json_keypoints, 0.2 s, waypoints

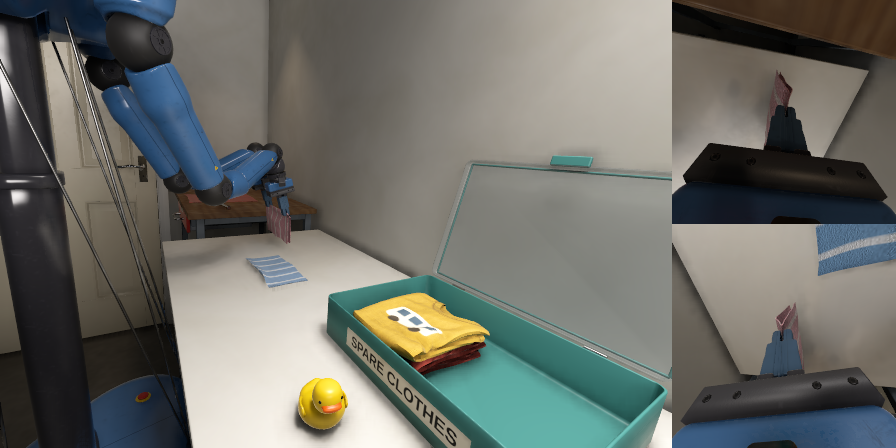R 576 12 933, 25 -5 -97, -95 19 -25, 3. L 612 198 934, 25 -6 -97, 95 -20 25, 2. Base. Camera -80 -999 1169, 66 72 -22, 75 -66 6
{"right": {"points": [545.9, 17.4, 1049.6, 586.6, 9.4, 936.4, 565.0, 13.7, 930.6]}, "left": {"points": [582.4, 205.6, 1049.6, 622.6, 196.1, 936.4, 601.4, 200.5, 930.7]}, "base": [0.0, 0.0, 0.000]}

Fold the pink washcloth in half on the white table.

{"right": {"points": [555.0, 15.4, 1048.2, 597.0, 7.1, 935.4, 572.7, 11.9, 928.9]}, "left": {"points": [591.3, 203.6, 1049.2, 632.4, 194.0, 936.2, 609.8, 198.6, 930.1]}, "base": [0.0, 0.2, 0.000]}
